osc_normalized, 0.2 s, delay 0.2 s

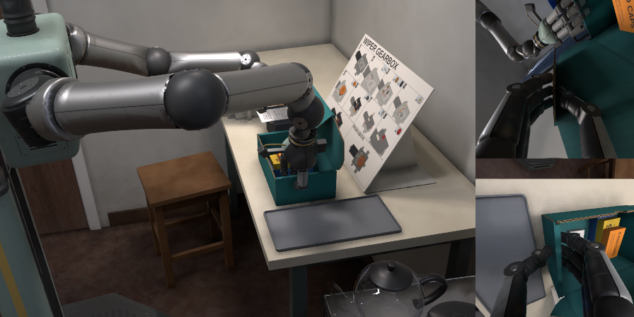R 596 -225 869, 4 34 -94, 11 93 34, 6, tips 0 -13 144, 23 11 147, 0 11 147, -23 11 146. L 679 -42 996, 3 -99 15, 68 -9 -73, 0, tips 0 8 146, 23 -10 148, 0 -8 148, -23 -6 146. Base. Camera 199 -1228 1579, 21 83 -51, 96 -28 -6

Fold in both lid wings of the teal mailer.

[0.001, -0.002, 0.003, 0.000, 0.000, 0.000, 0.86, 0.000, -0.006, -0.004, 0.000, 0.008, -0.002, 0.000, 0.008, -0.002, 0.000, 0.007, -0.002, -0.031, 0.082, 0.066, 0.059, 0.365, -0.005, 0.98, 0.000, 0.011, -0.001, 0.000, -0.009, -0.002, 0.000, -0.008, -0.001, 0.000, -0.007, -0.002, 0.000, 0.000, 0.000]
